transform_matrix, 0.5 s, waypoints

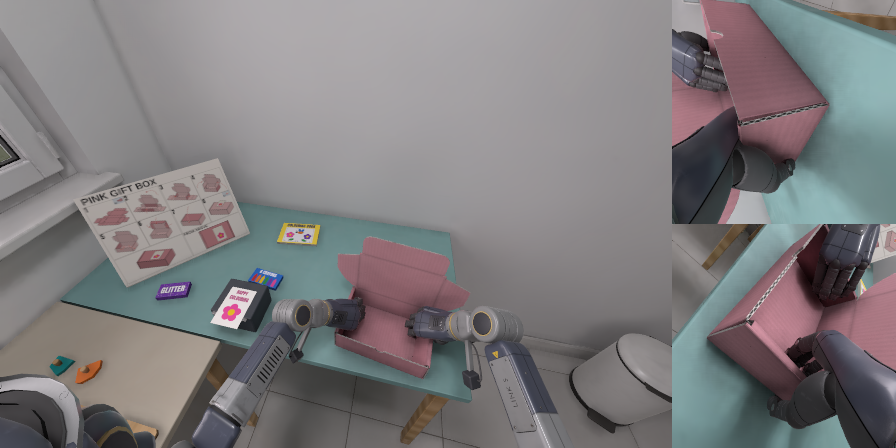R 483 -171 756, 28 -20 -94, 22 97 -14, 39, tips 15 27 125, 21 83 126, 4 80 125, -13 75 122, -27 67 109. L 525 56 751, 72 3 -69, 9 99 14, 4, tips 16 -45 122, 20 -64 124, 4 -64 124, -12 -64 120, -27 -65 109. Base. Camera 113 14 1449, 74 13 -66, 17 -99 0
right matrix: -0.933 0.219 0.284 0.483 0.165 0.965 -0.202 -0.171 -0.319 -0.141 -0.937 0.756; gripper: 0.039; thumb: 0.015 0.027 0.125; index: 0.021 0.083 0.126; middle: 0.004 0.080 0.125; ring: -0.013 0.075 0.122; little: -0.027 0.067 0.109
left matrix: -0.683 0.089 0.725 0.525 0.163 0.986 0.032 0.056 -0.712 0.140 -0.689 0.751; gripper: 0.004; thumb: 0.016 -0.045 0.122; index: 0.020 -0.064 0.124; middle: 0.004 -0.064 0.124; ring: -0.012 -0.064 0.120; little: -0.027 -0.065 0.109
base: 0.000 0.000 0.000

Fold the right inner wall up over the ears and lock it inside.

right matrix: -0.939 0.216 0.267 0.482 0.169 0.967 -0.188 -0.175 -0.299 -0.132 -0.945 0.753; gripper: 0.033; thumb: 0.015 0.034 0.125; middle: 0.004 0.079 0.125; ring: -0.012 0.074 0.122; little: -0.028 0.066 0.109
left matrix: -0.678 0.099 0.729 0.524 0.170 0.985 0.024 0.055 -0.716 0.140 -0.684 0.740; gripper: 0.000; thumb: 0.020 -0.071 0.108; index: 0.020 -0.052 0.120; middle: 0.004 -0.059 0.122; ring: -0.012 -0.062 0.120; little: -0.027 -0.066 0.109
